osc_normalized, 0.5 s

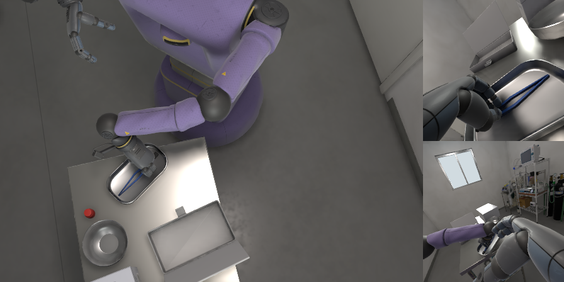R 425 -75 298, -10 82 -56, 100 6 -8, 83, tips 17 -11 104, 26 92 107, 7 92 107. L 612 139 23, 1 2 -100, -8 -100 -2, 0, tips 17 -32 104, 26 -48 105, 7 -48 105. Camera 764 458 1302, -25 -14 -96, -52 85 1

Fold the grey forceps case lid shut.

[0.000, 0.000, 0.000, 0.000, 0.000, 0.000, -1.00, 0.000, 0.000, 0.000, 0.000, 0.000, 0.000, 0.000, 0.000, 0.000, 0.002, -0.001, 0.067, 0.016, -0.007, -0.024, 0.11, -0.012, 0.210, 0.050, 0.000, -0.186, 0.044, 0.000, -0.138, 0.018]
